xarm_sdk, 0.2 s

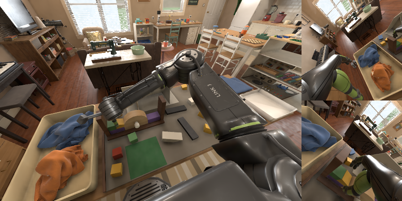R 459 47 929, 2 -1 -100, 100 9 2, 63, tips 16 8 125, 24 85 126, 7 85 125, -10 40 65, -22 39 60. L 296 416 1195, 0 0 -100, -100 0 0, 96, tips 15 12 123, 23 -106 124, 6 -106 125, -10 -40 66, -21 -39 60. Base. Head -20 45. Camera 98 -24 1385, 66 -24 -71, -34 -94 0
right.set_servo_cartesian([459.1, 47.5, 929.3, 178.7, 0.8, 94.9])
right.set_gripper_position(556)
right.move_thumb(15.5, 7.6, 124.5)
right.move_index(24.1, 85.5, 125.6)
right.move_middle(6.7, 85.4, 125.1)
right.move_ring(-9.8, 40.4, 64.6)
right.move_little(-21.5, 38.9, 59.6)
left.set_servo_cartesian([296.3, 416.0, 1195.0, 179.9, -0.2, -90.1])
left.set_gripper_position(850)
left.move_thumb(15.1, 12.3, 123.0)
left.move_index(23.3, -105.5, 124.3)
left.move_middle(6.2, -106.2, 125.3)
left.move_ring(-9.7, -40.1, 66.2)
left.move_little(-21.1, -38.9, 60.0)
base.move(0.0, 0.0, 0.0)
head.move(-20.0, 45.0)

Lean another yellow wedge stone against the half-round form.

right.set_servo_cartesian([436.4, -6.6, 943.7, 179.4, 2.3, 102.2])
right.set_gripper_position(559)
right.move_thumb(15.6, 7.7, 124.5)
right.move_index(24.0, 86.0, 125.4)
right.move_middle(6.6, 86.2, 125.9)
right.move_ring(-9.8, 40.4, 65.3)
right.move_little(-20.9, 38.8, 58.9)
left.set_servo_cartesian([296.3, 414.8, 1195.5, 180.0, 0.0, -90.1])
left.move_thumb(15.0, 12.0, 123.1)
left.move_index(22.6, -105.7, 124.2)
left.move_ring(-9.8, -40.4, 66.2)
left.move_little(-20.9, -38.9, 60.0)
base.move(0.0, 0.1, 0.0)
